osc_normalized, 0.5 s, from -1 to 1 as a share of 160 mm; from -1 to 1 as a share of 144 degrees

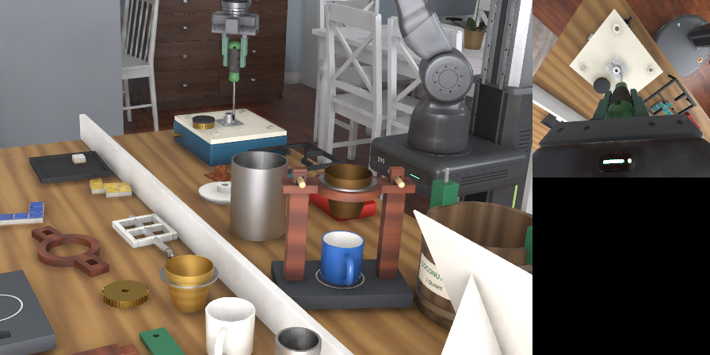R 443 -357 1017, 0 0 -100, -77 64 0, 33. Base. Camera 1314 1323 1403, -47 -81 -34, -87 49 4

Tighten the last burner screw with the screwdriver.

[-0.007, 0.006, -0.055, 0.000, -0.002, 0.136, 0.99, 0.000, 0.000, 0.000]
